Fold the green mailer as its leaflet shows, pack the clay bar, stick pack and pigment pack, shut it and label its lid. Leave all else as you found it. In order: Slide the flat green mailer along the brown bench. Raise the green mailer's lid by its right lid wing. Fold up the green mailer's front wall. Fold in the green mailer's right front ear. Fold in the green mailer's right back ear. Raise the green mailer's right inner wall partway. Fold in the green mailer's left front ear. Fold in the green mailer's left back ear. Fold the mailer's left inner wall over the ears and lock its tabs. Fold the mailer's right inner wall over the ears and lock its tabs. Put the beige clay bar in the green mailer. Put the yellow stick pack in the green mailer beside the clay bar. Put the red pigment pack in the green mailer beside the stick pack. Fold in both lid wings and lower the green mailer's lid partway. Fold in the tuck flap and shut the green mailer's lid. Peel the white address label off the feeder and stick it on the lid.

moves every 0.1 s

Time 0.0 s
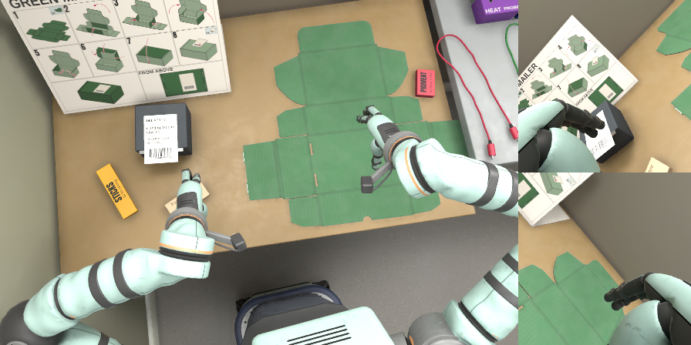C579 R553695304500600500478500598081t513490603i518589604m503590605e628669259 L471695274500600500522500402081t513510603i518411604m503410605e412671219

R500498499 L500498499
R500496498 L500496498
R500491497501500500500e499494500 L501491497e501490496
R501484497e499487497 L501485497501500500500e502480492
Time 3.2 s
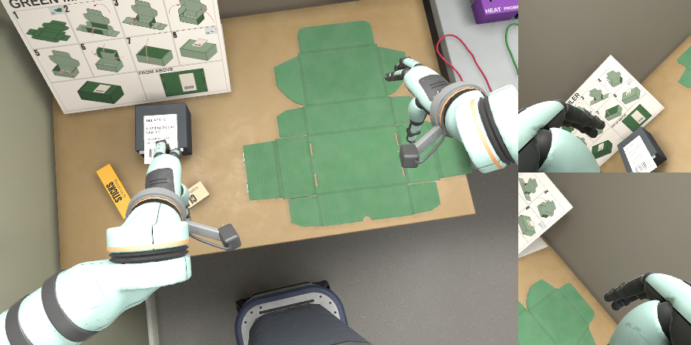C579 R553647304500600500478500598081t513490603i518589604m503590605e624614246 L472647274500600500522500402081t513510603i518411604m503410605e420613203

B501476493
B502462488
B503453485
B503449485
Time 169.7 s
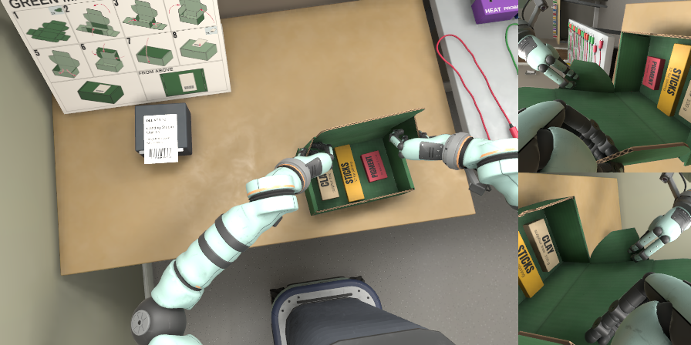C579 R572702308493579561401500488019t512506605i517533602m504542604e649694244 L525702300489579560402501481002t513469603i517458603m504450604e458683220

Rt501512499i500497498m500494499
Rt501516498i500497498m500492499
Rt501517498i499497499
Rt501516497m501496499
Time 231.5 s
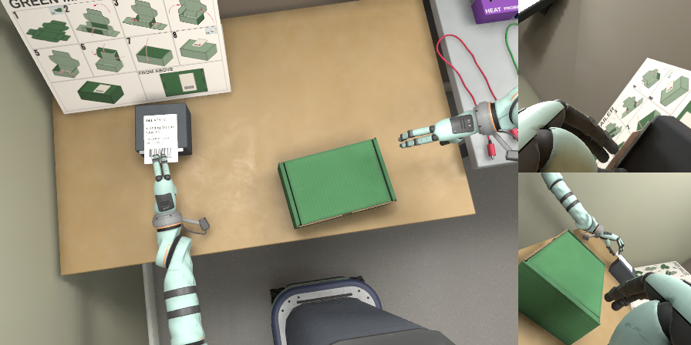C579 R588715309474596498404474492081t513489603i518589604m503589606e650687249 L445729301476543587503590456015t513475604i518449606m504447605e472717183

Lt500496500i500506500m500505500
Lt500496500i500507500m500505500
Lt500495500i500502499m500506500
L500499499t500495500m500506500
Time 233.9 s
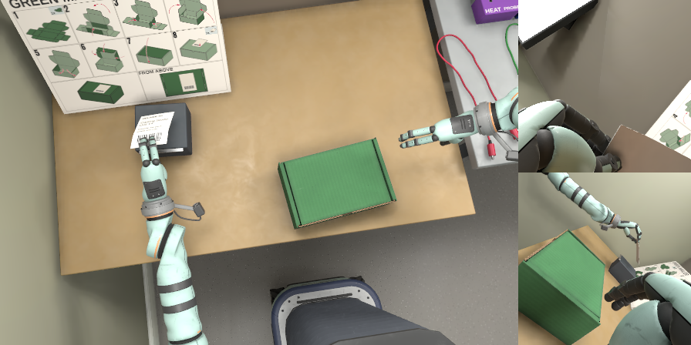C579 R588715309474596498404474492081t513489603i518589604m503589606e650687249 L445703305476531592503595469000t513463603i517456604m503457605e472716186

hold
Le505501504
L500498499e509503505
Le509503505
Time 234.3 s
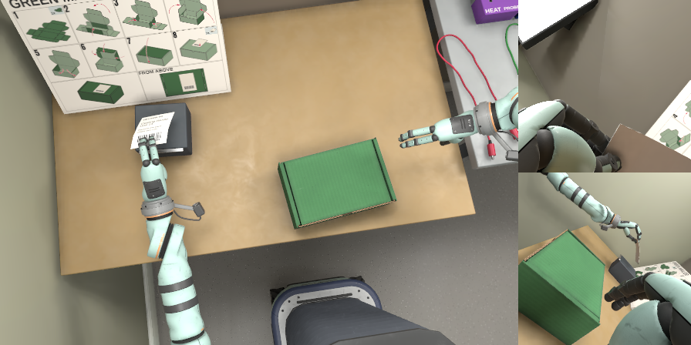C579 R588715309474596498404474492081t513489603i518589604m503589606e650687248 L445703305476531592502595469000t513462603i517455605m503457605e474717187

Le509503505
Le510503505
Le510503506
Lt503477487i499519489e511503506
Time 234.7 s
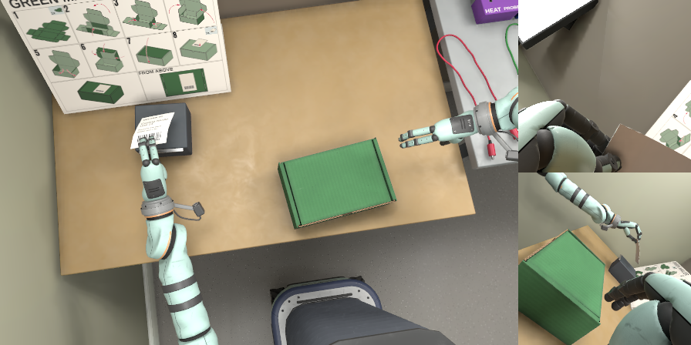C579 R588715309474596498404474492081t513489603i518589604m503589606e650687249 L445703305476531592503595469000t513462603i517455605m503457605e478719188

L503498498499500500500e510503504
L518495491493498500500
L535492481486496498500
L544490476482496497500
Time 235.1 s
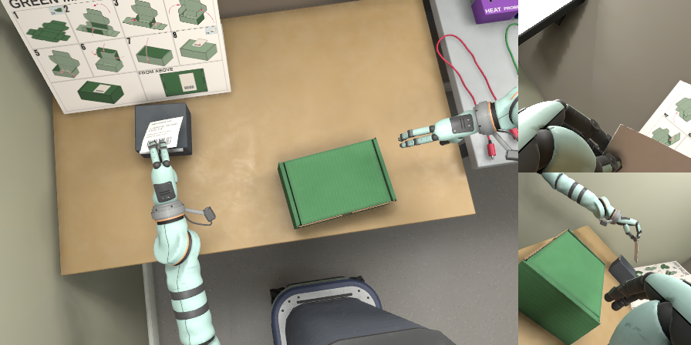C579 R588715309474596497404474492081t513489603i518589604m503589606e650687249 L453701301473541587505591459000t513463603i518456604m503457605e475719182

L547492475481496496500
L547494476480496496500
L547494477480497497500
L547493477480497498500
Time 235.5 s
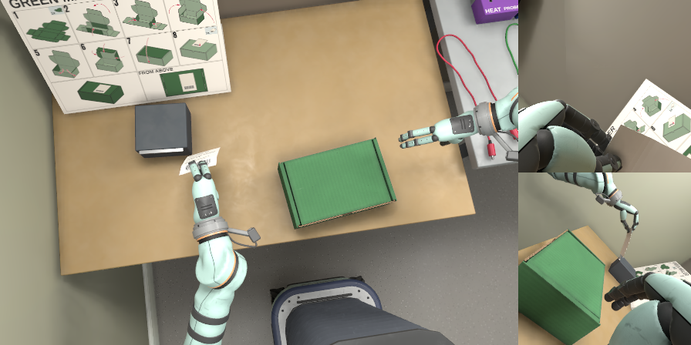C579 R588715309474596498404474492081t513489603i518589604m503589606e650687249 L473699290471566570513575435000t513463603i518456604m503457605e470717178

L547492477480497497500
L547491479480497497500e546510529
L547492481481497497500e544504534
L548494486486497498500e532498533
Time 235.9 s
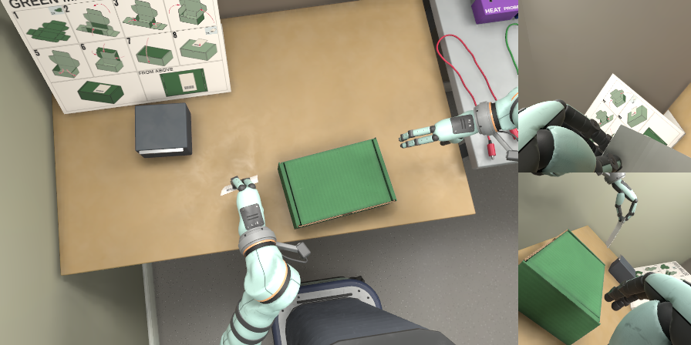C579 R588715309474596498404474492081t513489603i518589604m503589606e650687249 L494697280472584547520553417000t513463603i518456604m503457605e487721189

L548496492492497500500e521495529
L549498498500498501500e508492524
L549499502507500502500t502477488m502512493e502492520
L548502505510501502500e507495516
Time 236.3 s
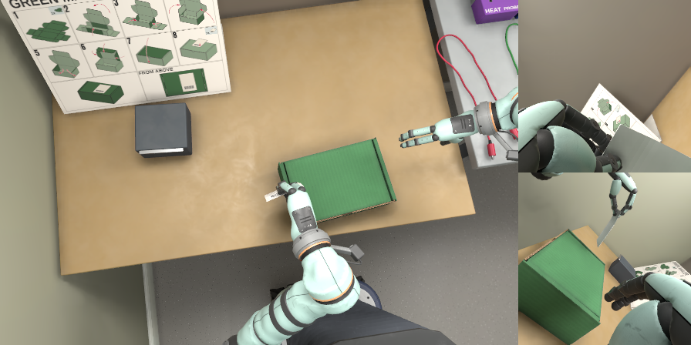C579 R588715309474596498404474492081t513489603i518589604m503589606e650687249 L516697279469584545522552418000t513463603i518456604m502457605e492719200

L547504507511501502500e513496514
L544506508514501503500e510496511
L539508508518500505500e506495510
L534510507520500505500e504495509
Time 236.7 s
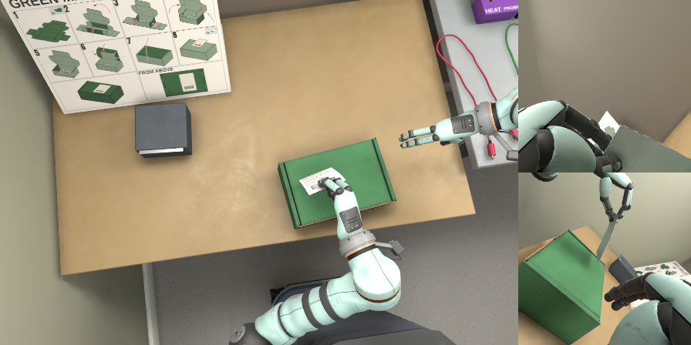C579 R588715309474596498404474492081t513489603i518589604m503589606e650687249 L535699283464570562519570431000t513463603i518456604m502457605e497717205

L531513506522501505500e505496509
L528515506523501506500
L524515506522501506500
L516517504518501504500
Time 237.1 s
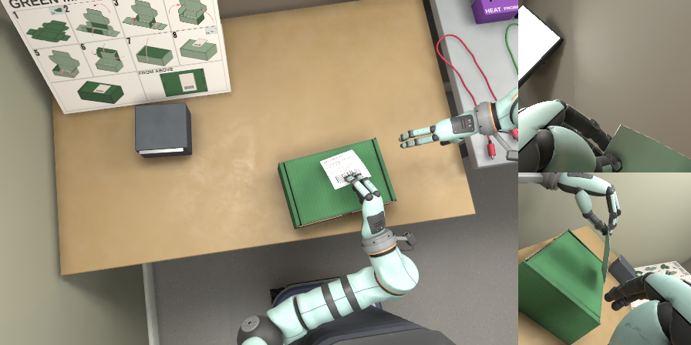C579 R588715309474596498404474492081t513489603i518589604m503589606e650687249 L548705287459541581510591459000t513463603i518456604m502457605e502716208

L507520502512501502500
L503518497506501501500
L501516491
L501516488496500499500
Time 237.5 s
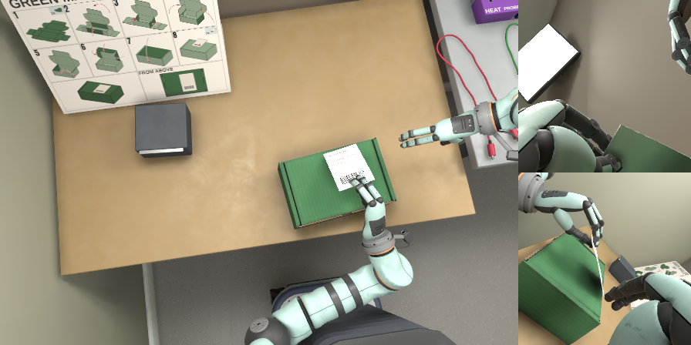C579 R588715309474596498404474492081t513489603i518589604m503589606e650687249 L551713286459530586508595470000t513463603i518456604m502457605e504717206

L501516489492500498500e502504492
L502515490488500497500e501503493
L502513490485500496500
L501507493490500497500t501477487i498520489m503512492
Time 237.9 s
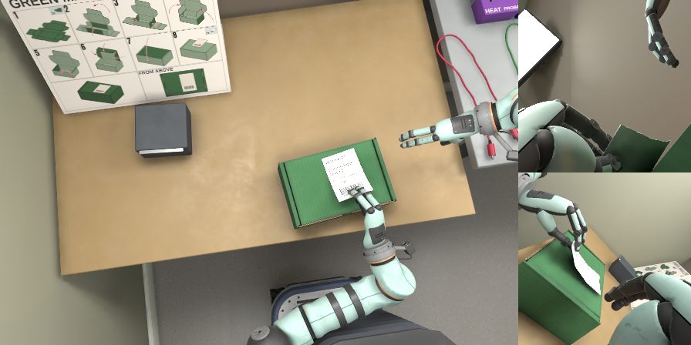C579 R588715309474596498404474492081t513489603i518589604m503589606e650687249 L552721282461546579512588454000t513463603i518456604m502457605e505719202

L499501497
L499499499499500499500
hold
R498498499501500499500 L499498499500500500500
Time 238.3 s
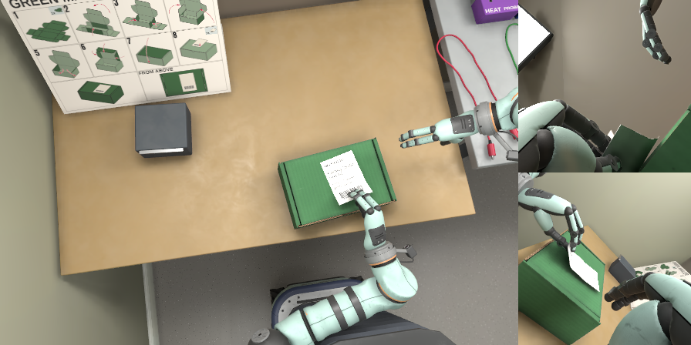C579 R588715309474596498404474492081t513489603i518589604m503589606e650687249 L552722281461550578513586451000t513463603i517456604m502458605e505719201

R486500496504500494500 L498499499500502502500
R472502493507501488500 L498499498500505503500
R465502492509501486500 L497499498499507504500
R465502491509501486500 L497499499499507504500
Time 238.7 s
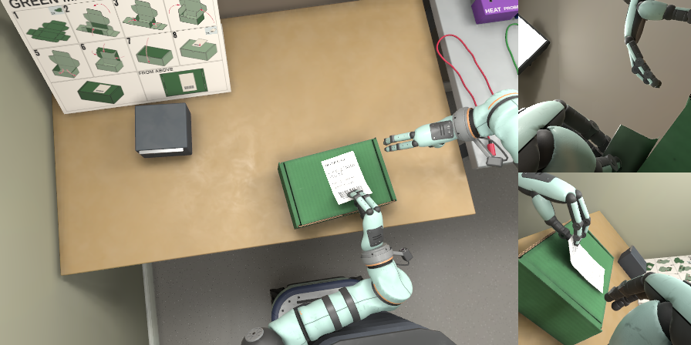C579 R579717307488599507401489491081t513489603i518589604m503589606e647687250 L552722281464549580506586450000t513463603i517456604m502458605e501719202

R464504491509501487500 L498498499
R464506491508500488500
R466508491505500493500e473504505
R469512491
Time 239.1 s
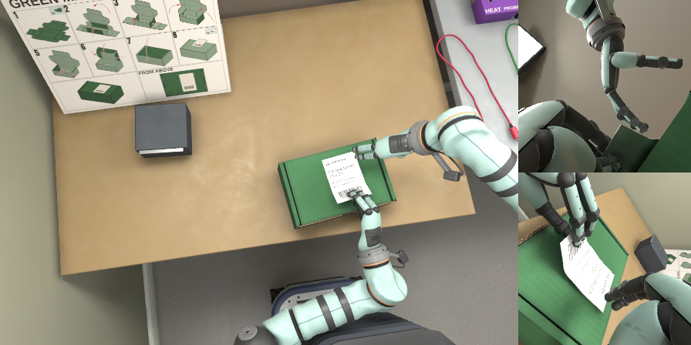C579 R564720304505598518401507491081t513489603i518589604m503589606e637687253 L552722281466548581503586450000t513463603i517456604m502458605e499718202

R480513493
R492512496500500500500
R498507499
R500503499
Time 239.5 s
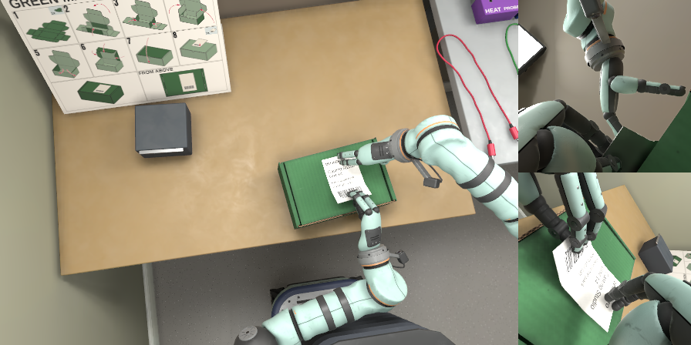C579 R558725302505598518401506491081t513489603i518589604m503589605e633690252 L552722281466548581503586450000t512464603i517456604m502458605e499718202

hold
Rm501501500
Lt500481491i499516491m502510494
Lt500493497i500506497m501504498
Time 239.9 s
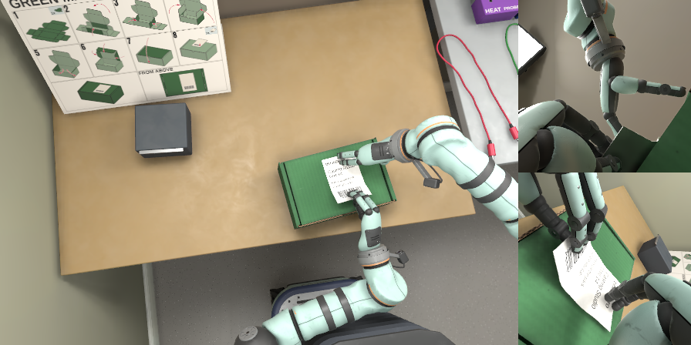C579 R558725302504598518401506491081t513489603i518589604m503589605e633690252 L552722281466548581503586450000t512464603i517456604m503457605e499718202

Lt500501500i500499500m499500500
Rm501502500 Lt500501500m497499500
Rm501502501 Lt500502500i500498500m498498500
Lt500502500i500498500m499498500
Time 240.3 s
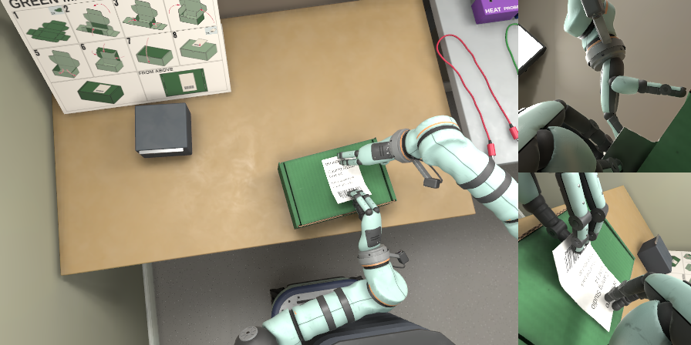C579 R558725302504598518401506491081t513489603i518589604m503589605e633690252 L552722281466548581503586450000t512466603i517455605m502456605e499718202

Rm501502501 Lt500505500i500495500m499494500
Lt500512501i500491501m500489500
Lt500514501m501490500
Lt500513501
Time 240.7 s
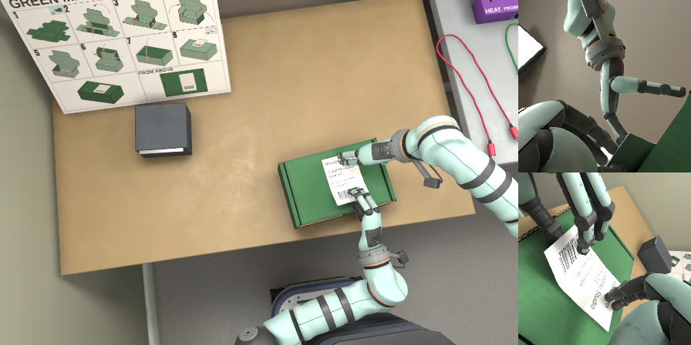C579 R558725302504598518401505491081t513490603i518589604m503589605e633690252 L552722281466548581503586450016t513475604i517447605m501447605e499718202

Rm501503500 Lt500510500i500497500m502497500
hold
Lt499504500
hold
Lt499503501
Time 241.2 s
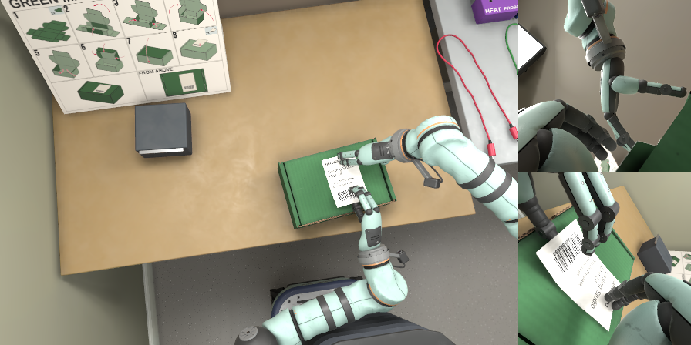C579 R558725302504598518401506491081t513490603i518589604m504590605e633690252 L552722281466548581503586450024t513481604i517444605m503444605e499718202

Lt499502501
hold
L499499498t499501501
L501498491t498501501
L504496482
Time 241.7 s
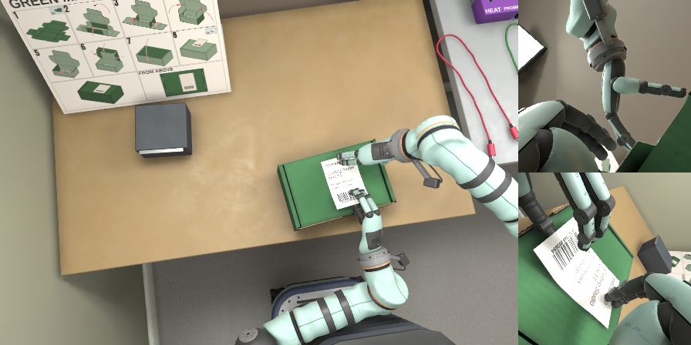C579 R558725302504598518401505491081t513490603i518589604m505592605e633690252 L552722279466548581503586450024t513480605i517444605m503444605e499718201

L507497473500498498500t499500500
Rm498499501 L509502468501495497500e514510480
Rm498498501 L509514472501493497500t500498499e518509480
R501502499m498497501 L506528482501493497500t501500500
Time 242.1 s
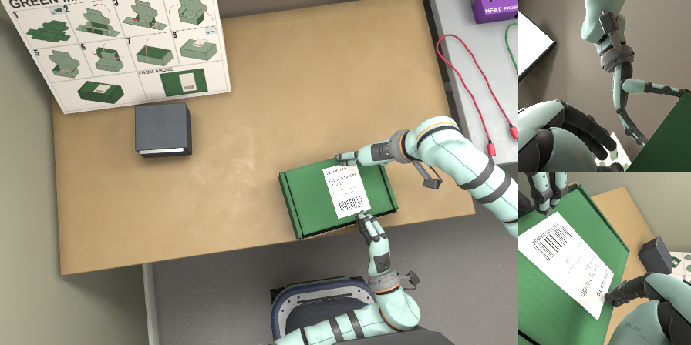C579 R558725302504598518401506491081t513490603i518589604m505593605e633690252 L555725267462548579510587452008t512465601i517444605m503444605e504722193

R503502492m498496501 L502533495500496497500
R505503483m498495501 L498532506t501522507
R507504477m500495501 L497524508t501537512
R508503476m501495501 L498519507t500547516m500502500
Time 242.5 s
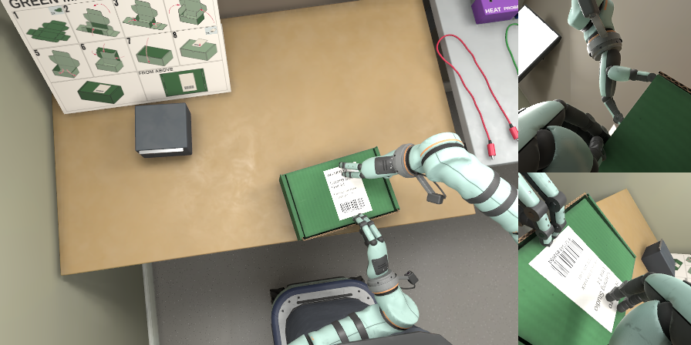C579 R560725294504598519400506493081t513490603i516591603m493594604e637692249 L556732266461547579513588454000t512443589i517440605m503440605e508723190

R499500507499499500500m507493501 L500500503500500500500t499554517i500506500m500505500
Rm509493501 Lt500560516m500507499
Rm504495501 Lt504564511
R500501501500500499500m503497501 Lt507562509i500501500m500501500
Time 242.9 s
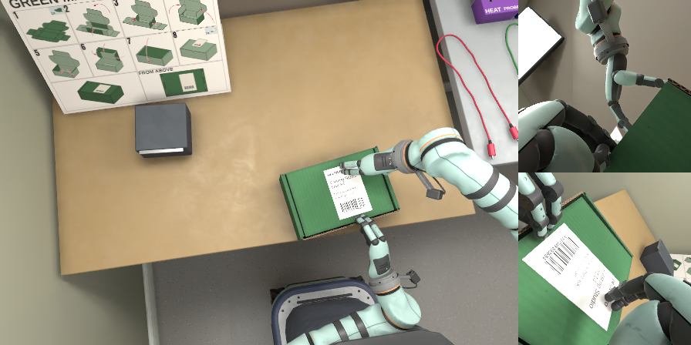C579 R559725297504598518400505492081t513490603i518589604m504588605e637692250 L556729267461546580514589455000t512451595i518446606m503446605e508723190

Rm502498501 Lt509562508
Lt509561506i500499500m500499500
Rm501500500 Lt509561505
Lt510561505
